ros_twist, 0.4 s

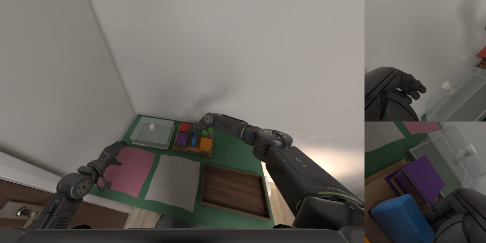R 591 -81 61, 15 -10 -98, 13 99 -8, 17, tips 11 23 104, 18 53 105, 4 53 106, -11 52 103, -22 49 91. L 391 275 190, 46 -14 -88, -84 26 -48, 77, tips 12 6 104, 17 -84 105, 3 -84 105, -11 -84 102, -23 -83 88. Base. Head 0 49. Camera 132 1 720, 66 0 -75, 0 -100 0

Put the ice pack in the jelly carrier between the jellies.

right_twist: {linear: {x: -0.006, y: 0.000, z: -0.001}, angular: {x: -0.05, y: -0.12, z: -0.04}}
right_gripper: {position: 0.002}
right_thumb: {thumb_x: 0.000, thumb_y: 0.000, thumb_z: 0.000}
right_index: {index_x: 0.000, index_y: 0.000, index_z: 0.000}
right_middle: {middle_x: 0.000, middle_y: 0.000, middle_z: 0.000}
right_ring: {ring_x: 0.000, ring_y: 0.000, ring_z: 0.000}
right_little: {little_x: 0.000, little_y: 0.000, little_z: 0.000}
left_twist: {linear: {x: 0.000, y: 0.000, z: 0.000}, angular: {x: 0.00, y: 0.00, z: 0.00}}
left_gripper: {position: 0.078}
left_thumb: {thumb_x: 0.000, thumb_y: 0.000, thumb_z: 0.000}
left_index: {index_x: 0.000, index_y: 0.000, index_z: 0.000}
left_middle: {middle_x: 0.000, middle_y: 0.000, middle_z: 0.000}
left_ring: {ring_x: 0.000, ring_y: 0.000, ring_z: 0.000}
left_little: {little_x: 0.000, little_y: 0.000, little_z: 0.000}
cmd_vel: {linear: {x: 0.000, y: 0.000}, angular: {z: 0.000}}
head: {pan: 0.00, tilt: 0.00}
